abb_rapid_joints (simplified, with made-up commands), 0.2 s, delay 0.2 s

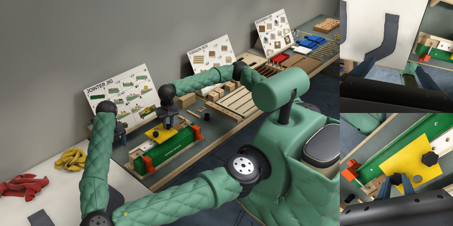R joints 88 26 -85 110 90 -94 -74, 669 51 147, -1 0 -100, 37 93 0, 28. L joints 104 77 -87 121 101 -102 45, 599 450 272, 0 0 -100, 0 -100 0, 110. Torso joints 633. Base. Camera -410 1044 1264, 60 -56 -58, -70 -72 -3
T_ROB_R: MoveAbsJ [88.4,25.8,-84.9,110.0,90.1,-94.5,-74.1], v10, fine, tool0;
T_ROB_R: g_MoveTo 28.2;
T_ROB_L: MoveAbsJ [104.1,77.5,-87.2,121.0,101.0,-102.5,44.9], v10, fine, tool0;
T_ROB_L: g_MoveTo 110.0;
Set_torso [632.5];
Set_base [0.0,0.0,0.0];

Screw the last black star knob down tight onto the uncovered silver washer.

T_ROB_R: MoveAbsJ [89.1,25.9,-85.2,110.0,90.7,-94.6,-22.9], v20, fine, tool0;
T_ROB_R: g_MoveTo 14.2;
T_ROB_L: MoveAbsJ [104.5,77.3,-86.9,120.8,101.4,-103.0,45.0], v20, fine, tool0;
Set_torso [626.6];
Set_base [0.1,0.0,0.0];
